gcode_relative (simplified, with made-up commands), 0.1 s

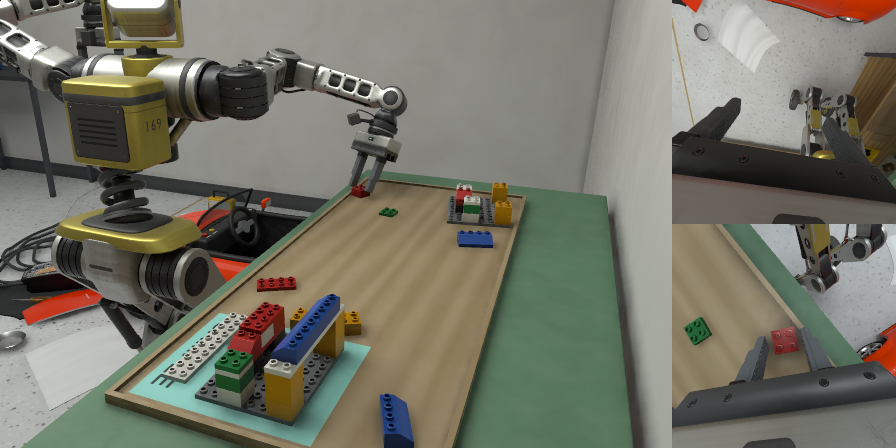R 271 -394 856, -41 21 -89, 44 90 0, 44. L 289 364 1074, 0 0 -100, 0 -100 0, 110. Base. Camera -951 -834 1272, 86 36 -37, 38 -92 0

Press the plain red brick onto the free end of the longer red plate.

T1 G91 G1 X0.0 Y0.2 Z-0.5
